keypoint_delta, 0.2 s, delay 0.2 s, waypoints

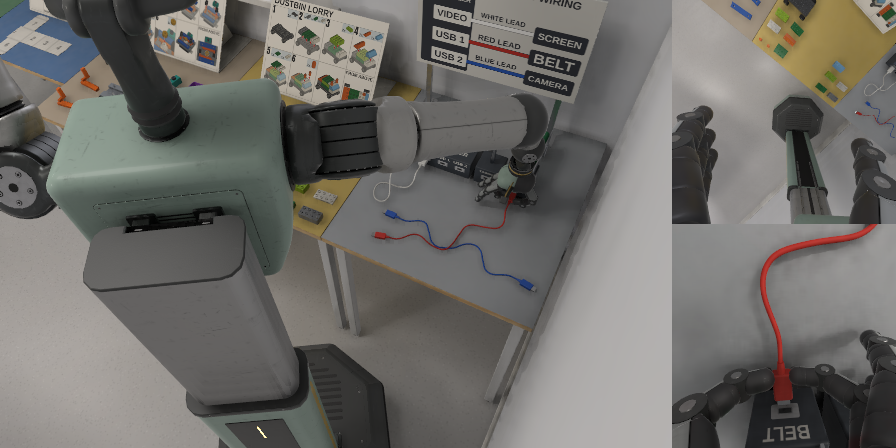R 354 1208 901, -1 100 7, -88 -4 47, 11, tips 0 -17 128, 23 78 145, 0 12 130, -23 87 141. L -491 551 994, 0 100 0, 100 0 6, 126, tips 0 76 145, 23 -74 147, 0 -74 147, -23 -74 147. Base. Camera 1938, -8 81 58, 100 10 0

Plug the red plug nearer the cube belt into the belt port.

R504499507488500501508502491t500514492i500500500m500478485r500502499 L500500499500499501500500501 B500500500
